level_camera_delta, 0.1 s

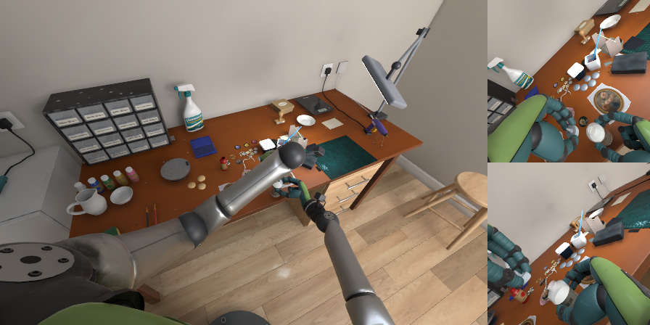R 147 642 472, -88 27 40, 42 0 91, 31, tips 15 23 124, 24 70 126, 6 68 125, -10 42 56, -22 42 51. L 115 558 468, 0 100 -2, 24 -2 -97, 15, tips 16 -34 123, 23 -64 125, 5 -64 124, -10 -43 56, -22 -42 51. Camera 702, 0 73 68, 100 0 0

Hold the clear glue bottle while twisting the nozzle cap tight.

R500501500500500500485t502529491i498485495m500487495r500500500l501499501 L521507507501481501486t502474489i498514495m500513494r500500500l501501501
